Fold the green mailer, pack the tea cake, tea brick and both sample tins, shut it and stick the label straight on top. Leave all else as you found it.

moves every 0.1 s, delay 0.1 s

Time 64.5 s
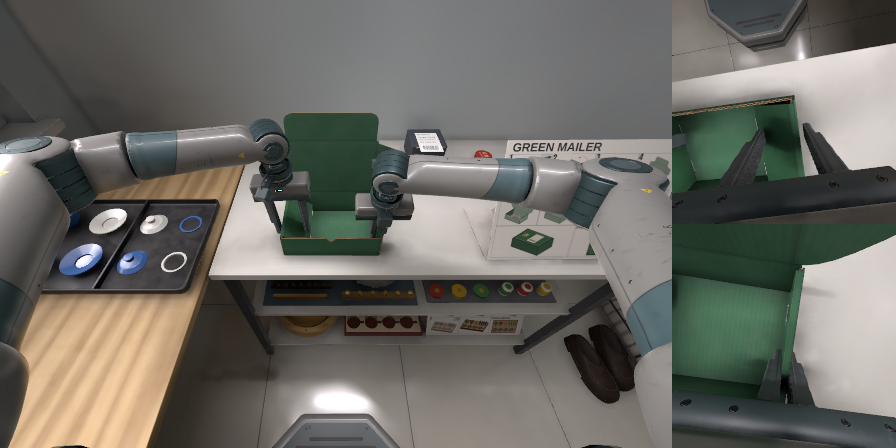C549 R531650370501598518600499500008e608570327 L473643370501600500400501500063e399561329 E500549

L481514499500500511500
hold
hold
hold
hold
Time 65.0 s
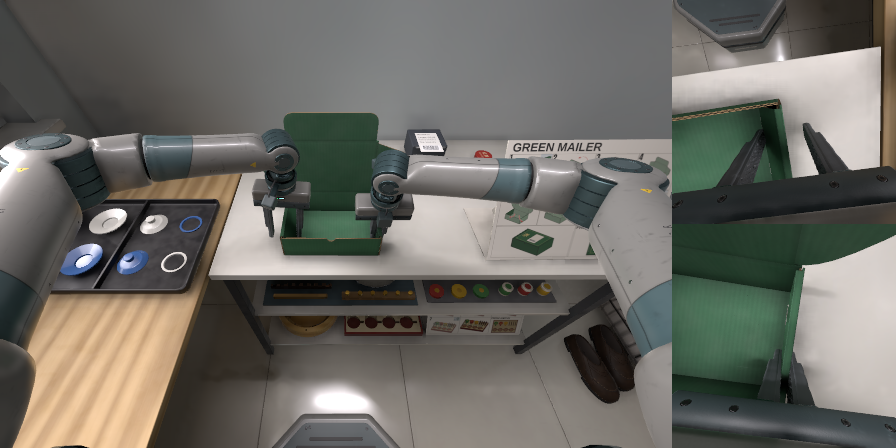C549 R531650370501598518600499500008e609570327 L469646370492600500400492500063e401562330 E500549

L500500499500500500460
L500500499500500500460
L498500499500500501462
hold
L496501499
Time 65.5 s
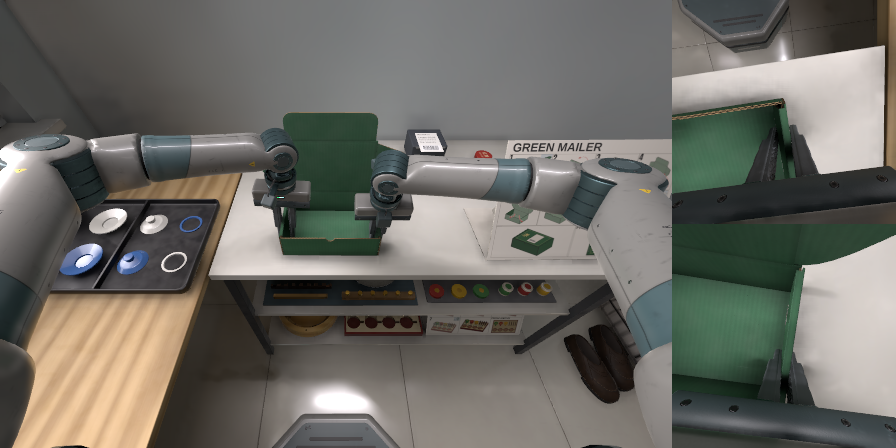C549 R531650370500598518600500500008e609570327 L469646370495600500400495500010e400562330 E500549

hold
hold
L498501499500500504497
hold
L498501499500500505497
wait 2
L498504499500500504500
L498507499500500502500
L499510499500500501500
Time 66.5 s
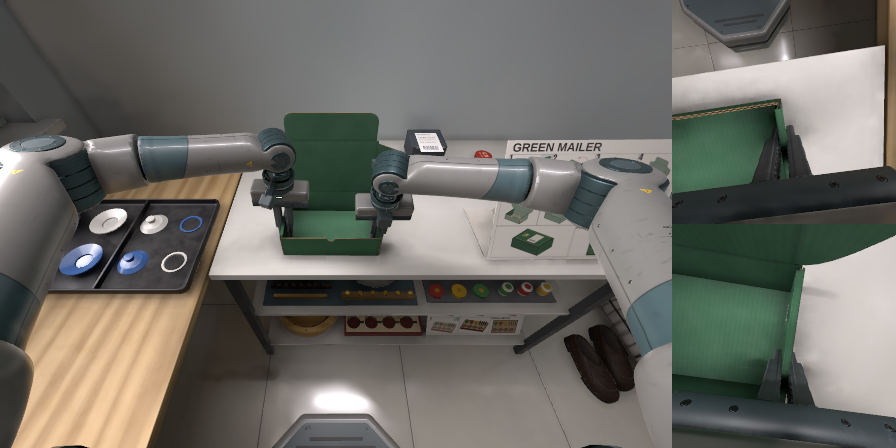C549 R531650370501598518600499500008e608570327 L469646370496600500400496501010e399562329 E500549

L499513499500500500500
L499517499500500499500
L499519499500500499500
L499520499500500501500
L498519499500500504500
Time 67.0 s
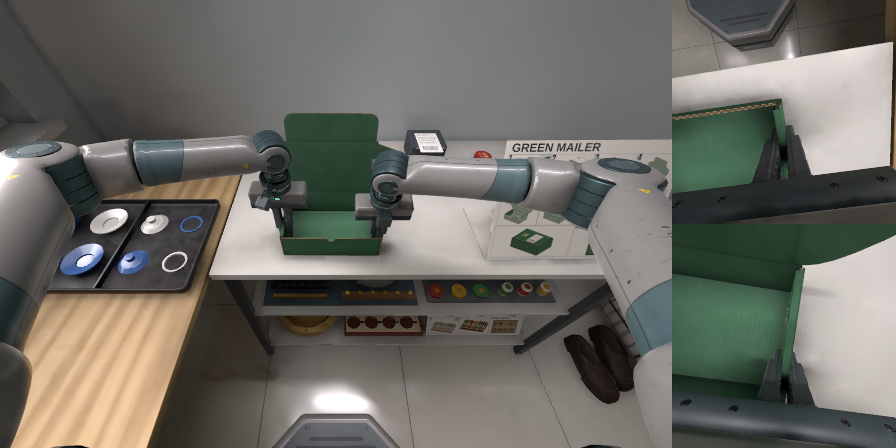C549 R531650370501598518600499499008e608570328 L470648371500600500400500501009e397565329 E500549

hold
L498514498
hold
hold
hold
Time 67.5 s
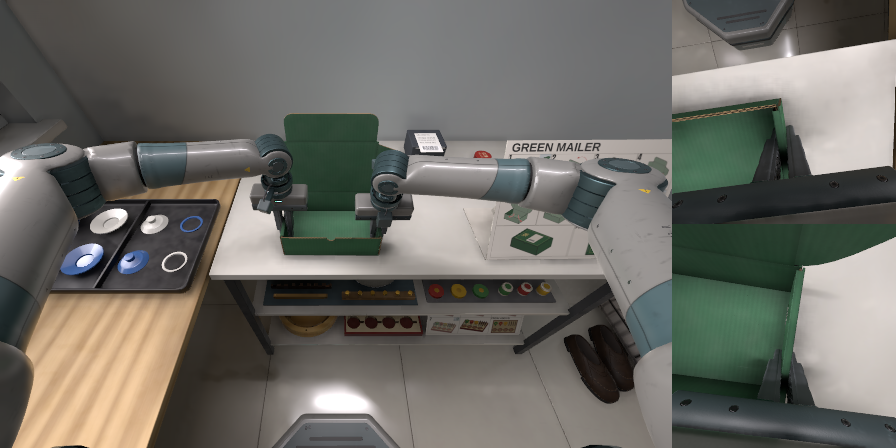C549 R531650370501598518600499499008e608570328 L470650371499600501400499501009e398565329 E500549

R500500500500500500500 L500500500500500500500
hold
hold
hold
hold
R500499499500500500500 L500499499500500500500
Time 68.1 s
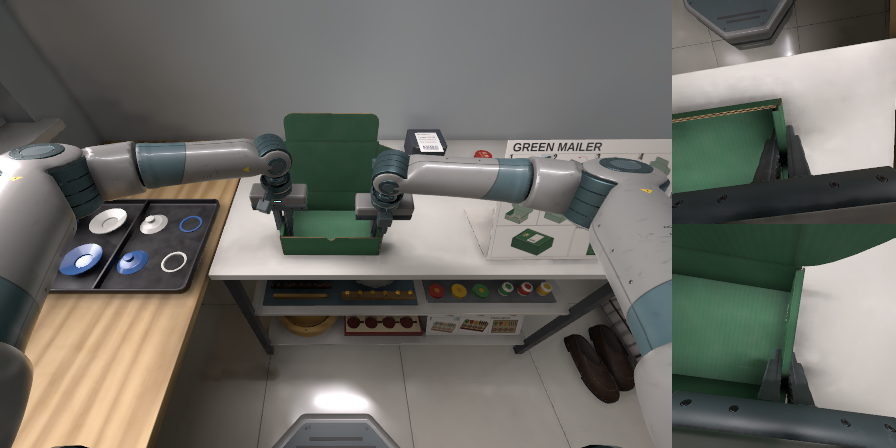C549 R531650370501598518600499499008e609570327 L470649371499600501400499501009e398565328 E500549

hold
hold
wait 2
R500499499500500500540 L500499499500500500540
R500499499500500500540 L500499499500500500540
R500499499500500500533 L500499499500500500535
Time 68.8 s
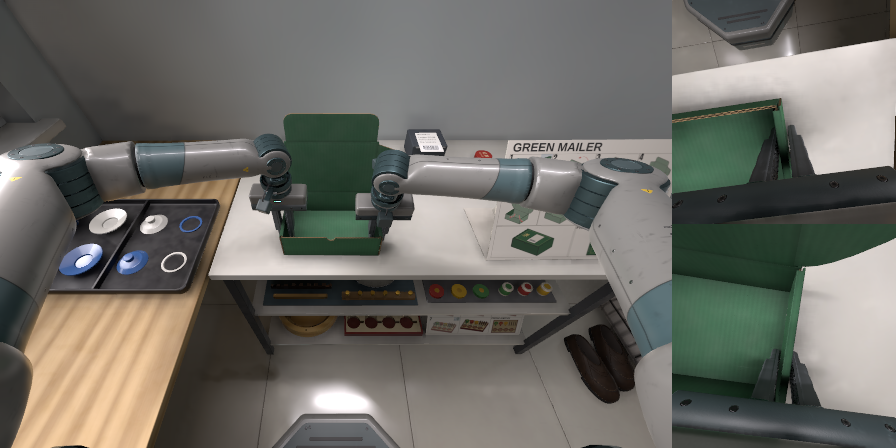C549 R531650370500598518600500499047e609570327 L470649370500600501400500501045e398565328 E500549

hold
R501490499500499499500 L499490498500500503500
R501470499500499498500 L498471497
R501451499 L499450497501500502500
R502440499501500500500 L498434497503500501500
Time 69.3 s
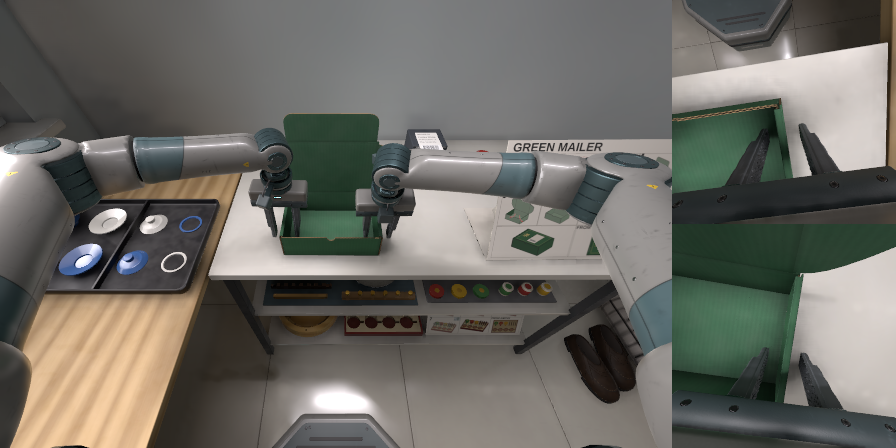C549 R531641369502598518600498500050e609565327 L469641370497600501400497501050e397560328 E500549

R509442495503500501500 L490435490507500500500
R523451490505500501500 L473450479512500499500
R536464481506500501500 L456469468515500498500
R543476472505500501500 L444484461516500497500
R548486467 L450492464514500498500
